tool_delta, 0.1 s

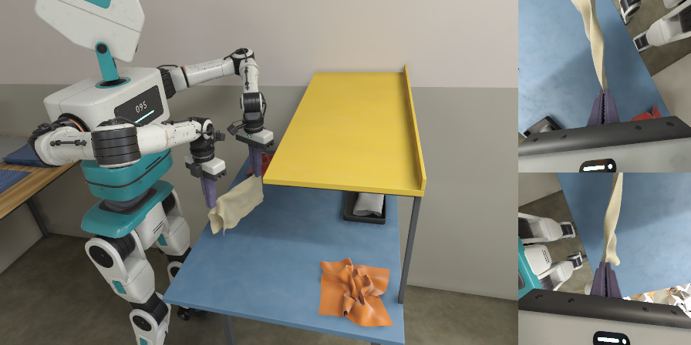R -208 669 934, -3 100 2, 75 3 -66, 2. L -66 669 1099, -3 100 2, -75 -3 66, 2. Base. Camera 841, -4 52 85, 100 9 0

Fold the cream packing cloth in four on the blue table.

R501493500500500503498 L501500500500500503498 B500500500
